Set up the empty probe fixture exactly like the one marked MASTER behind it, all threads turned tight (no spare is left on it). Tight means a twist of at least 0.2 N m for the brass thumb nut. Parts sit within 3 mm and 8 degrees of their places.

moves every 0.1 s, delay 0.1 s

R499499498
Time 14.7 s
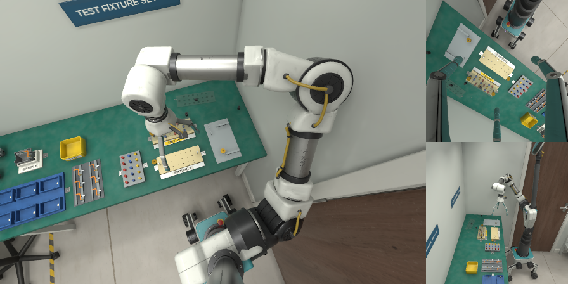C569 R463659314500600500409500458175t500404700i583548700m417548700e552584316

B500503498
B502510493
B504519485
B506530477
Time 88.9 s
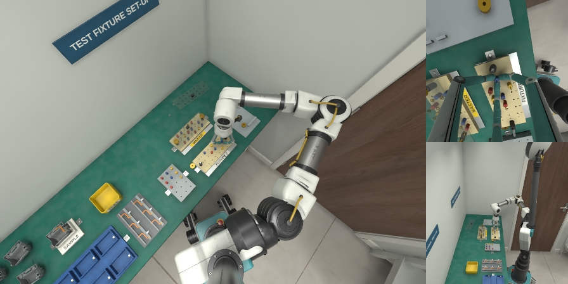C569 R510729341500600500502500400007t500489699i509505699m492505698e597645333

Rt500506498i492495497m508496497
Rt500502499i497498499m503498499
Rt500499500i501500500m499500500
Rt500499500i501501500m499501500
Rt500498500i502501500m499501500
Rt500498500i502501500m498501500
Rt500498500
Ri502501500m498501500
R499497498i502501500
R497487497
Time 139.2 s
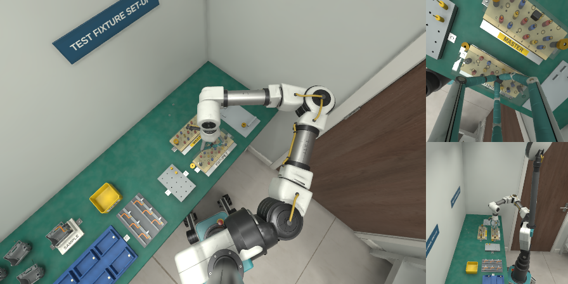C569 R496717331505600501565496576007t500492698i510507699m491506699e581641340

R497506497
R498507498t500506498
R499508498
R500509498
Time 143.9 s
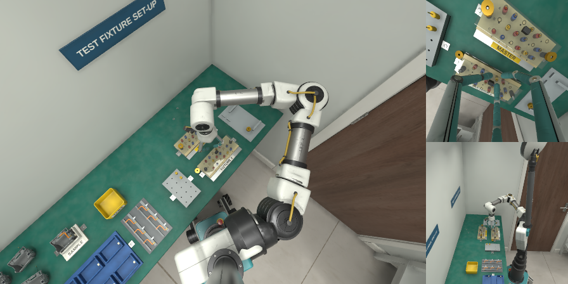C569 R496715331509600503564493577024t500481700i516509700m484509700e577639342

Rt500452505i541524505m459524505
Rt500441501i556533500m447531501
Rt500448495i548528495m452528495
Rt500470494
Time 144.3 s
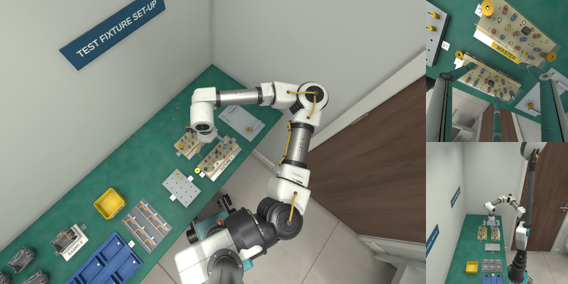C569 R496715331509600503564493577155t500416703i574543703m428542703e577639342

hold
hold
hold
R491499507t500505500i496498500m504497500
R482500515t500511500i491495500m509495500
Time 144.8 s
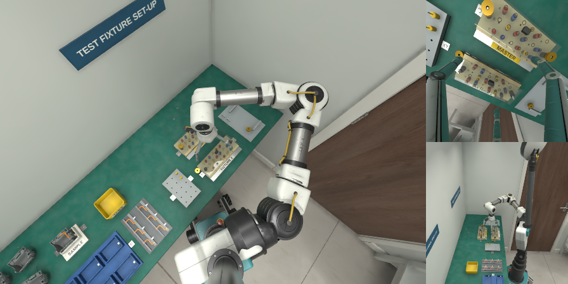C569 R496715331509600503564493577175t500404699i583548700m417548700e577639342

R473500523500500501500t500512500i491494500m510494500
R469501527t500512500i491495499m509495499
R468500528500500502500t500512500i491495500m509495500
R468500528t500512500i491495500m510494500
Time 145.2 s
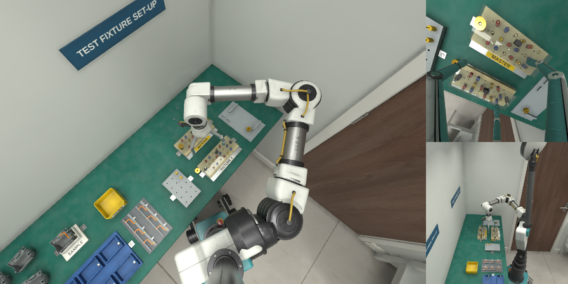C569 R487715339508600502564493577148t500420700i570541700m430540699e568640344

R468500528500500502500t500512500i490494500m511494500
R468500528500500502500t500512500i491494500m510494500e476500504
R468501528500500502500t500512500i491494500m510494500
R468501528500500502500t500512500i490494500m510494500
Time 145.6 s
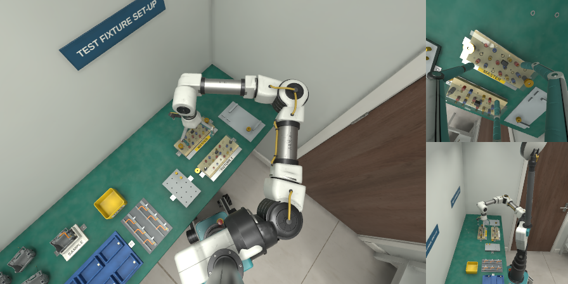C569 R476716349506600501564495577117t500437700i558533700m443533700e559640346

R468501528t500512500i490495500m510494500
R468501528500500502500t500512500i490495500m510494500
R468500528t500512497i490494500m510494500
R468502528501500502500t500512486i490494500m510494495
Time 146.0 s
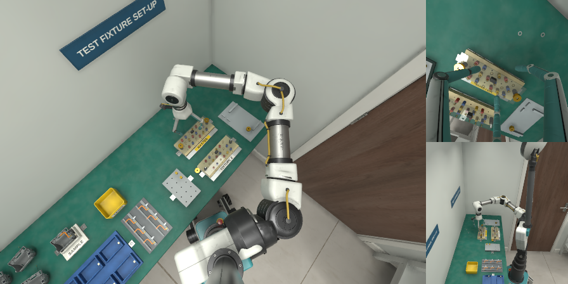C569 R466717359505600500564497577087t500453699i545526700m456525700e549642347

R468504528501500502500t500512476i490494490m511494485
R469507527501500502500t500512474i490494479m510494475
R470510526500500502500t500511483i490494470m510495475
R471515525500500502500t500510493i491495479m508495484
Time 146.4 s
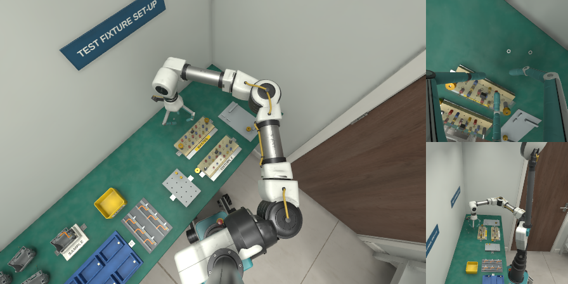C569 R454719370503600500564498577047t500472669i528516678m474515674e538644347

R474521523t500508498i491495489m508495493
R477526520501500502500i492495498
R484530514t500504500i495497500m505498500
R490530508i496498500m504498500
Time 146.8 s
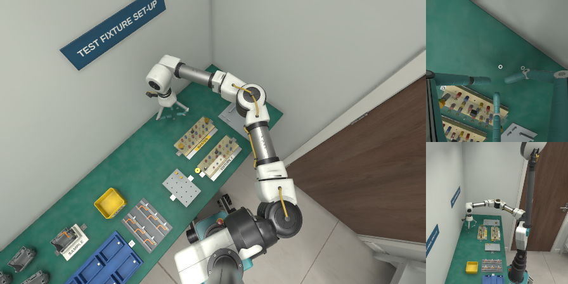C569 R446726376501600500564500577029t500480667i519511668m481511667e529650346

R495522503t500502499i498499499m503499499
Rt500506497i493496497m506496497
Rt500501500i499499500m501499500
R500499499t500502499i497498499m503498499
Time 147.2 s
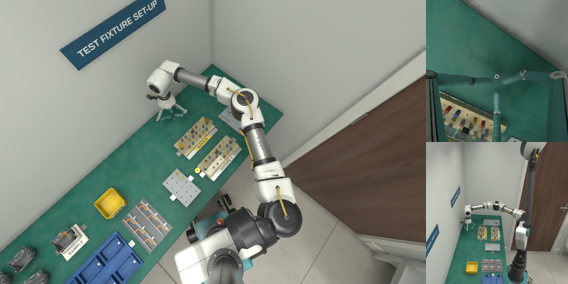C569 R445734378500600500564500577017t500486666i513508666m487508666e528653346

Rt500497502i502501502m498501502
hold
R499504499
R499512499
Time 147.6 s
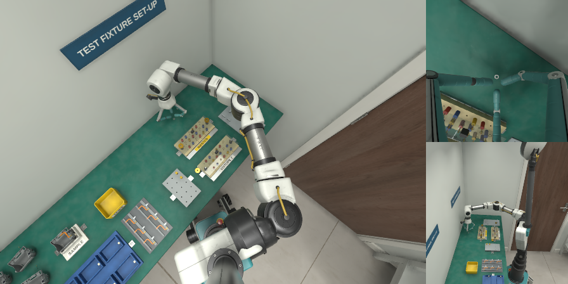C569 R445734378500600500564500577020t500483668i514508668m485508667e528653346

R500521499
R500524499
R500522499499500501500
R500515499
